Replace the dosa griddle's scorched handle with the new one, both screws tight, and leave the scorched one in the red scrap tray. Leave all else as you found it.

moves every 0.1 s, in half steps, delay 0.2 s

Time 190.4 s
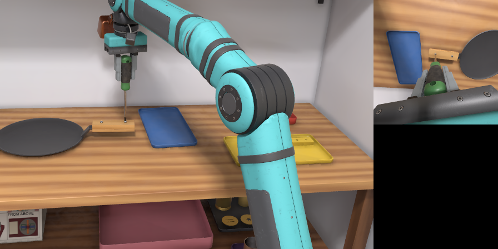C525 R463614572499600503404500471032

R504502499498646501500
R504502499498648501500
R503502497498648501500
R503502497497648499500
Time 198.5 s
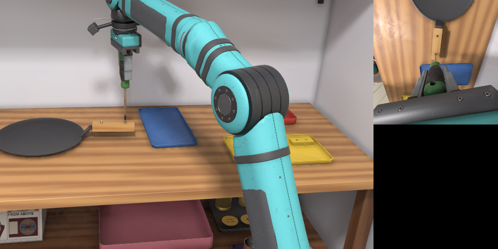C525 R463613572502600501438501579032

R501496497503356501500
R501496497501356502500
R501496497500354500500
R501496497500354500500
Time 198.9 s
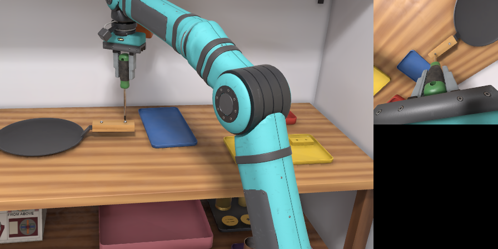C525 R463613572501600503400500509032

R501496496501354502500
R501496496501354502500
R501494496501356502500
R501496496500356500500
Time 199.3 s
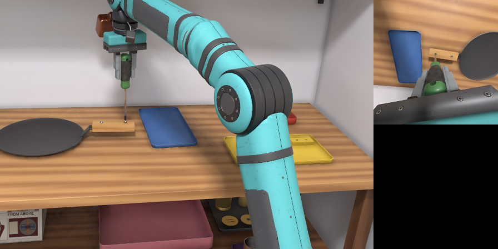C525 R463613572498600502433500426032

R501496497500356500500
R503496497500354500500
R503496497500354500500
R503498495500354500500
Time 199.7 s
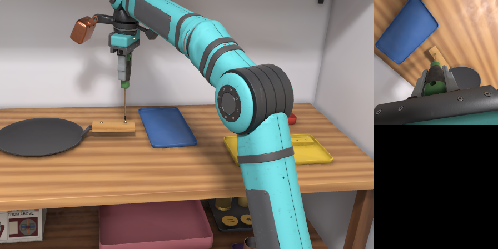C525 R462613572497600501497501400032

R503502495500354500500
R503504497500376500500
R503502497500418500500
hold
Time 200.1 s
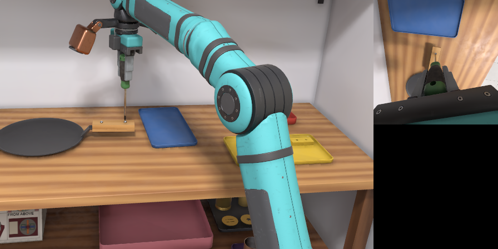C525 R462613572497600499571501429032

hold
hold
hold
R502500499
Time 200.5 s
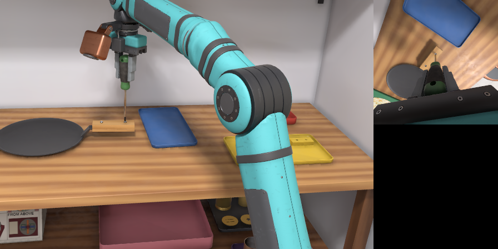C525 R463614572498600498587501450032

R502504499500506500500
R502506499499544498500
R500504500500588500500
R500500500500622500500
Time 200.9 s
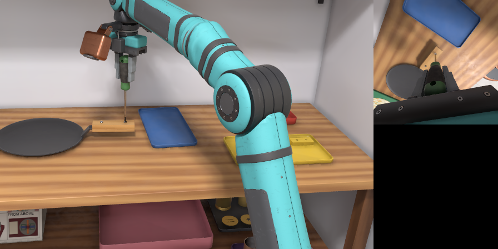C525 R463614572498600498580500440032

R500502500500638500500
R502502499500644500500
R502502499500646500500
R502502499500646500500
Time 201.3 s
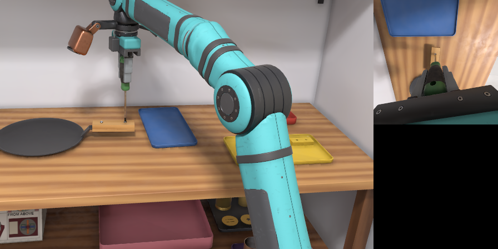C525 R462614572497600499527500404032

R502502499500646500500
R502502499502646499500
R501502497502646499500
R504502499502646499500
